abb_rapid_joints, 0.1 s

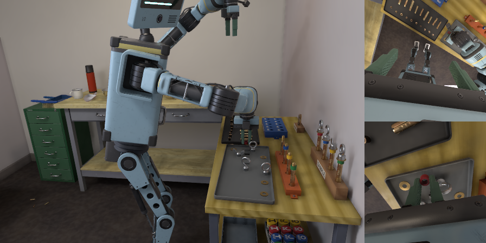R joints 86 35 -93 94 75 -79 -8, 472 -169 43, 0 0 -100, 93 -36 0, 18. L joints 143 4 -93 55 124 -112 57, 453 26 536, 1 0 -100, 0 -100 0, 110. Torso joints 497. Base. Camera 71 -1334 558, 8 95 -31, 99 -10 -6
T_ROB_R: MoveAbsJ [86.3,34.8,-92.6,94.1,75.5,-79.3,-7.9], vmax, fine, tool0;
T_ROB_R: g_MoveTo 18.2;
T_ROB_L: MoveAbsJ [143.1,4.0,-93.4,55.1,124.3,-111.6,56.5], vmax, fine, tool0;
T_ROB_L: g_MoveTo 110.0;
Set_torso [496.9];
Set_base [0.0,0.0,0.0];

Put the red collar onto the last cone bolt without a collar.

T_ROB_R: MoveAbsJ [89.8,36.8,-90.9,93.7,79.2,-82.1,-4.4], vmax, fine, tool0;
T_ROB_R: g_MoveTo 13.4;
T_ROB_L: MoveAbsJ [142.9,4.0,-93.4,55.0,124.3,-111.6,56.4], vmax, fine, tool0;
Set_base [-0.1,0.1,0.0];
